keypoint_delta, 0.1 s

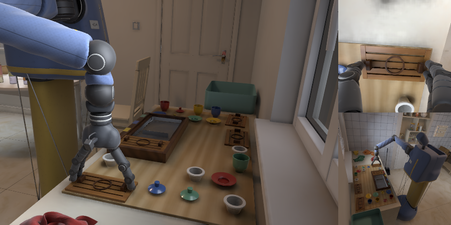R -181 435 700, 0 100 -1, -97 0 25, 152, tips 0 -92 176, 15 90 178, -15 90 178. Base. Camera 475, 1 30 95, 100 -4 0

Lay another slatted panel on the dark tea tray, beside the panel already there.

R500500500496500501505500499t500506500i500494500m500494500 B500500500
